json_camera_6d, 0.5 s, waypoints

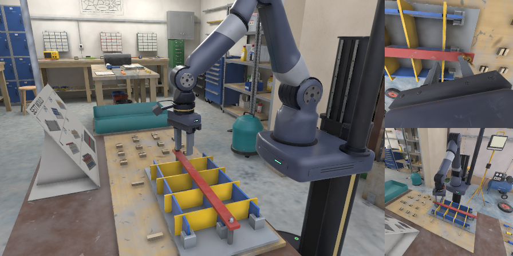R -27 66 830, -1 95 32, -66 -25 71, 46. Base. Camera 434, 1 -95 -32
{"arm": {"position": [-0.027, 0.066, 0.830], "rotation": [-0.749, 0.209, -0.628, -0.662, -0.247, 0.708], "gripper": 0.046}, "base": [0.000, 0.000, 0.000]}

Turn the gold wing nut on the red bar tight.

{"arm": {"position": [-0.054, 0.064, 0.833], "rotation": [-0.748, 0.205, -0.631, -0.664, -0.245, 0.707], "gripper": 0.046}, "base": [0.000, 0.000, 0.000]}
